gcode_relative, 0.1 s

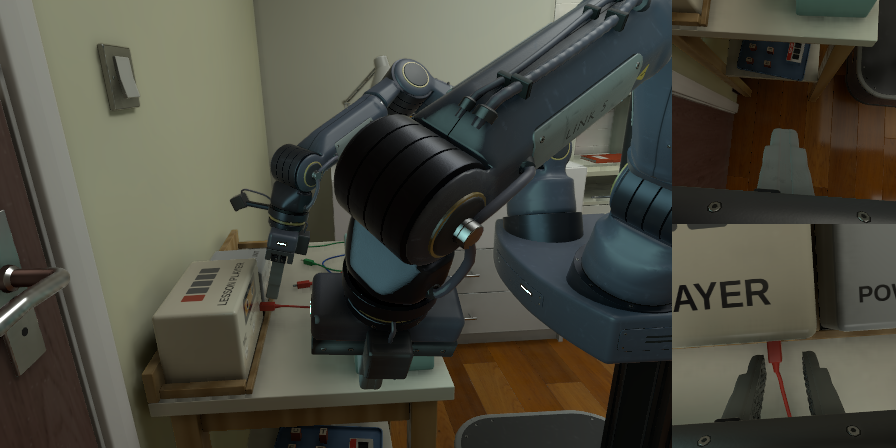R 634 49 824, 27 1 -96, 2 -100 0, 30. L 489 426 913, 9 -43 -90, -100 -1 -9, 0. Base. Camera 513 771 1176, 0 -95 -31, -100 1 -5

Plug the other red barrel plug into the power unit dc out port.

T1 G91 G1 X-11.8 Y-19.3 Z3.3 A0.2 B-1.1 C1.7 S29.9
